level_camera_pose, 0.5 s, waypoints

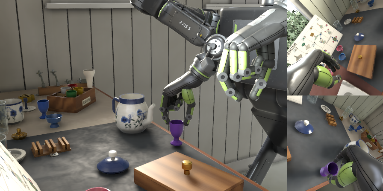R 85 287 853, 0 100 0, -96 0 27, 21, tips 15 21 124, 15 70 126, 6 44 70, -10 40 61, -21 40 55. L 168 131 533, 0 100 0, 100 0 -5, 13, tips 15 -33 125, 24 -60 125, 6 -61 126, -10 -40 66, -21 -39 60. Base. Camera 363, 0 25 97, 100 1 0
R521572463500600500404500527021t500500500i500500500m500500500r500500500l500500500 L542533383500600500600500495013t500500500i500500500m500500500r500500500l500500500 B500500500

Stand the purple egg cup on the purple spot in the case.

R522564463500600500404500527006t501511498i501490498m500500495r500501495l500501496
